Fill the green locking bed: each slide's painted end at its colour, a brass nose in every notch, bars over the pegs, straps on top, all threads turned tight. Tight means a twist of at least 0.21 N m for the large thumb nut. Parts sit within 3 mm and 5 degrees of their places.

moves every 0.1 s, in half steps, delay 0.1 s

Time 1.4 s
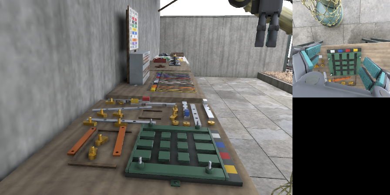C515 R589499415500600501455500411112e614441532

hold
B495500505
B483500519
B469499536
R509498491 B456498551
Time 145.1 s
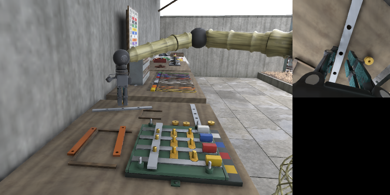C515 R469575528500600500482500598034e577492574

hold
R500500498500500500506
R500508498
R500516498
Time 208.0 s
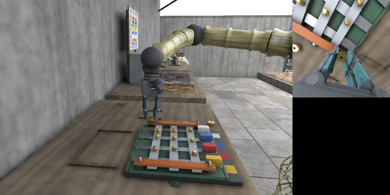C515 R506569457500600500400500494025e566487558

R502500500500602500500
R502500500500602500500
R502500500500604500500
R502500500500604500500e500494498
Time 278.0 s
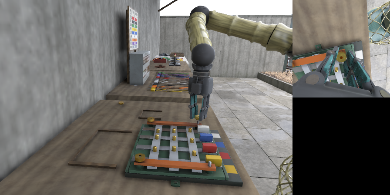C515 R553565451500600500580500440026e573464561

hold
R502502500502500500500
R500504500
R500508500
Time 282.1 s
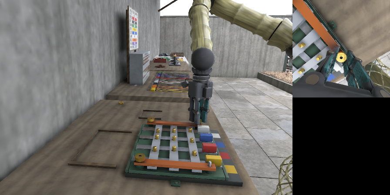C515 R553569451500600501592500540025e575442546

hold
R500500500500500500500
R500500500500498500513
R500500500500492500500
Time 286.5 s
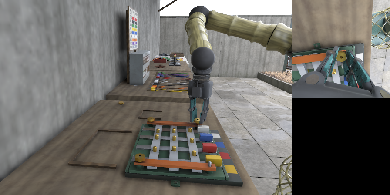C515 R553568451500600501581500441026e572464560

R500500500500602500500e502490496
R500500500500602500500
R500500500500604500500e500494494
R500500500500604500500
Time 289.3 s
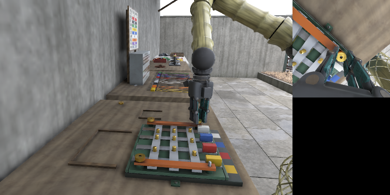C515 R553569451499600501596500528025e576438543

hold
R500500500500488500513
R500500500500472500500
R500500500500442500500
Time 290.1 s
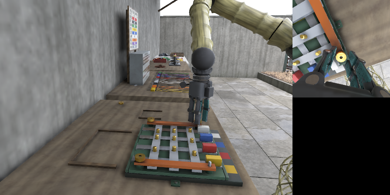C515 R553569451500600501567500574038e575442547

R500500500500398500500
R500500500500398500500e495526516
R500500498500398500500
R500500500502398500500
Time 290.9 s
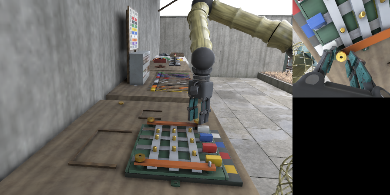C515 R553569451500600501428499569038e574452553

R500500500500398500500
R502500498502398500500
R500500498500398500500
R500500500500398498500e497520510
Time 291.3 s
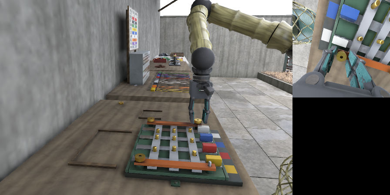C515 R553569451500600501400500498038e573455555

R500500500500398500500
R500500500500398500500
R500500500502398500500
R500498500502398500500e498514506
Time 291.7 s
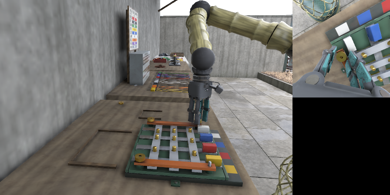C515 R553569451500600501430500429038e573459557

R500498498500398498500
R500500500500398498500
R502502500500398500500
R502500498500398500500
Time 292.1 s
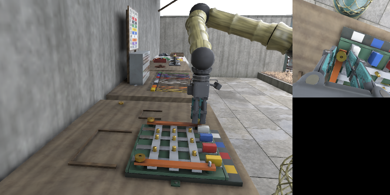C515 R553569452500600501509501400038e573462559

R500498498500398500500e498514504
R500500500500398500500
R500500500502396500500
R500500500502416500500
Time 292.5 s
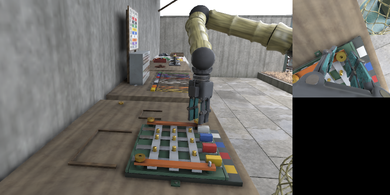C515 R553569451499600501569501428038e572464560

R502500498500458500500
hold
hold
hold
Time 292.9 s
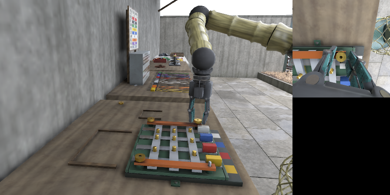C515 R553569451499600501591501460038e572464560

hold
hold
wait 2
R500500498500510500462
R500500498500526500500
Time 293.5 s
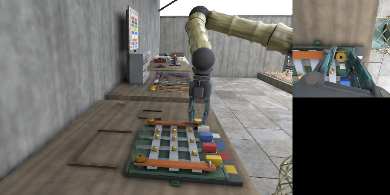C515 R553569451499600501591501458038e572464560

R500500500500558500500e500500500
R502500500500588500500
R502500500500600500500
R502500500500602500500
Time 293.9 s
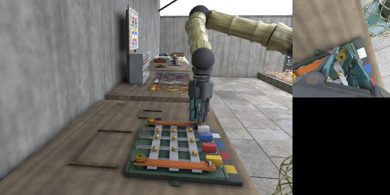C515 R553569451499600501560501420025e572464559

R502500500500602500500e500496494
R502500500500602500500
R502500500500602500500
R502500500500602502500
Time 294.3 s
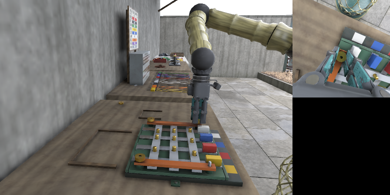C515 R553569451500600501487501401025e572462558

R502500500500602502500
R502500500500600500500
R502500500500600500500e502492496
R502500500500602500500
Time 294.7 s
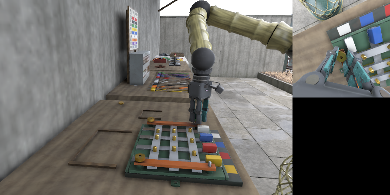C515 R553569451500600501422501438025e573458556

R502500500500604500500
R502500500500602500500
R502500500500602502500
R502500500500602502500e502488494
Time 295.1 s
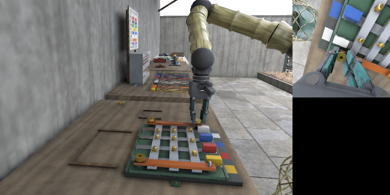C515 R553569451500600501400500510025e573456555

R502500500500602500500
R502500500500602500500
R502500500500602500500
R502500498500602502500
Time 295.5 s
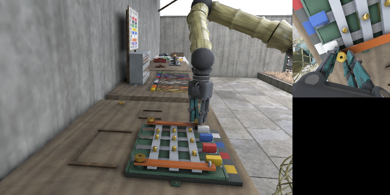C515 R553569451500600501436500577025e573452553

R502500498500602502500e501484488
R502500498500602500500
R502500500500602500500
R502500500500602500500
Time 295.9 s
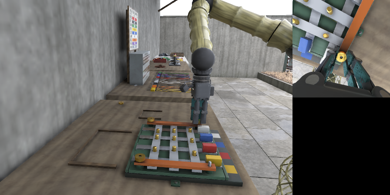C515 R553569451500600501507499600025e574448551

R502500498500602500500
R500500498500602500500
R500500498500602502500e503478482
R502500498500602502500
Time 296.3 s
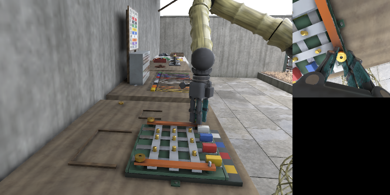C515 R553569451500600501575500566025e575443547

R500500500500582500500
R500500500500542500500
hold
hold
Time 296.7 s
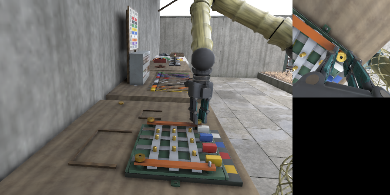C515 R553569451500600501597500525025e575439544

R500500498500488500513
R500500498500472500500
R500500500500442500500
R500500500500414500500
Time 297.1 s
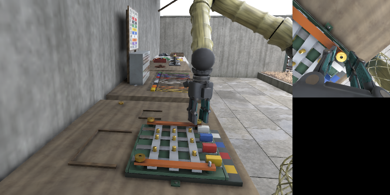C515 R553569451500600501592500539038e575440544

R502498500500400500500
R502500500500398500500
R500500498500398500500e495528518
R500500500502398500500
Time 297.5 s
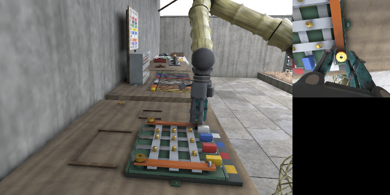C515 R553569451499600501541500591038e575444548

R500500500502398498500
R502500498500398498500
R500500500500398500500
R500500500500398500500e497522516
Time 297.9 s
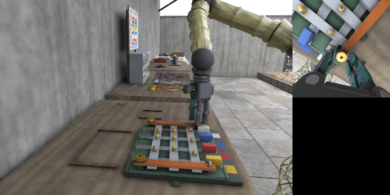C515 R553569451500600501457499590038e574450552

R500500500500398498500
R500500500500398498500
R500500498500398500500
R502500500500398500500
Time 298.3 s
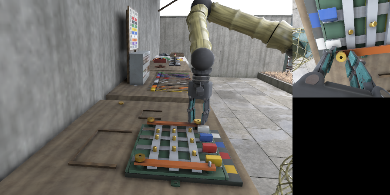C515 R553569451500600501406500534038e573454554

R502500500500398500500
R500500498500398500500e497518508
R500500498502398500500
R500500500502398500500
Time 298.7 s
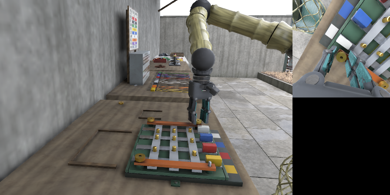C515 R553569451500600501405500468038e573457556

R500498500500398498500
R500498500500398498500e499520508
R500500500500398500500
R502502500500398500500
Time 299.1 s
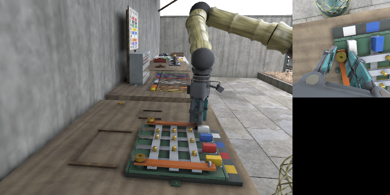C515 R553569451500600501455501411038e572460557

R502500498500398500500
R500500498502396500500
R500500500502396500500
R500500500500398498500e498518506
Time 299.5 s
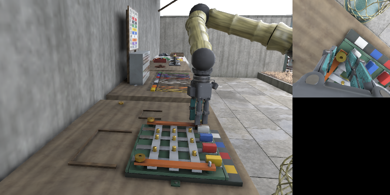C515 R553569451499600501530502405038e572462558

R500498500500398498500
R500500500500398500500
R502500498500418500500
R502500498500458500500
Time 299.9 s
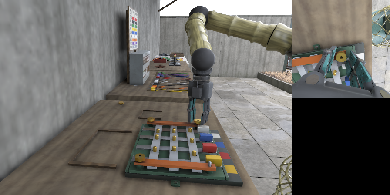C515 R553569451500600501587501451038e572465559

hold
hold
R500498500500512500462
R500498500500528500500
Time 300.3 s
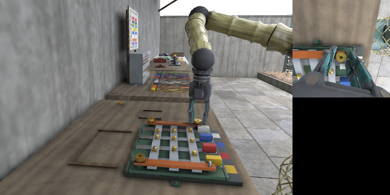C515 R553569451499600501592501460038e572465560

R500500500500558500500
R502500500500586500500e500496496
R502500500500600500500
R502500500500602500500
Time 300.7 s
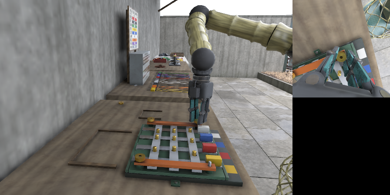C515 R553569451500600501561501421026e572464559

R502500500500602500500
R502500498500602500500e500494494
R502500500500602502500
R502500500500602502500
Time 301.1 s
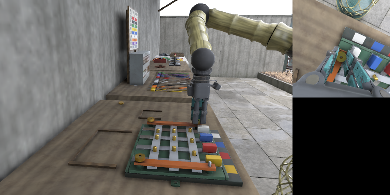C515 R553569451500600501479501402026e572461558

R502500500500604500500
R500500500500604500500e500492494
R502500500500602500500
R502500500500602500500
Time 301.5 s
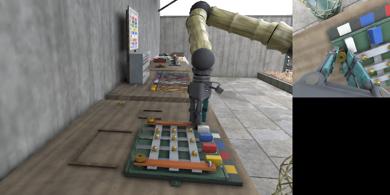C515 R553569451500600501422501437026e573459557

R502500500500602500500
R502500500500602500500
R502500500500602502500e502490494
R502500500500602502500
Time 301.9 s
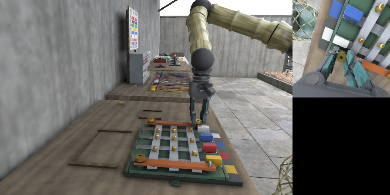C515 R553569451500600501400500509025e573456555

R502500500500602500500
R502500500500602500500
R502500498500602500500
R502500498500602502500
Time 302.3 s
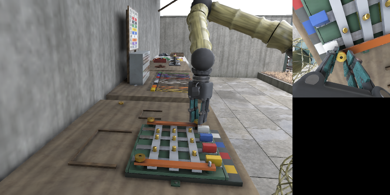C515 R553569451500600501443499582025e573452553

R502500498500602502500e501484490
R502500500500602500500
R500500500500602500500
R502500498500604500500
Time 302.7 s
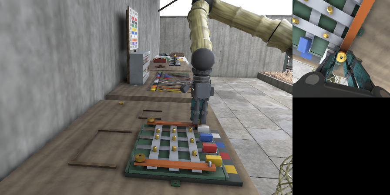C515 R553569451500600501506499600025e574449551

R500500498500604502500
R502500498500602502500
R500500498500602500500e505478486
R500500500500602500500
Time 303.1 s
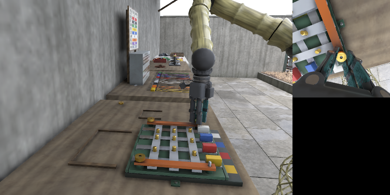C515 R553569451500600501575500567025e575444547

R500500500500582500500
R502500498500542502500
R502500498500512502500
hold
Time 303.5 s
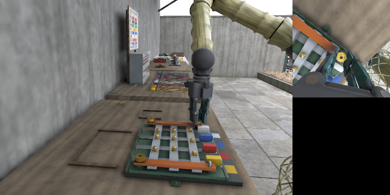C515 R553569451499600501597500525025e575440544

hold
R500500500500486500513
R500500500500466500500e497516514
R500500498500436500500
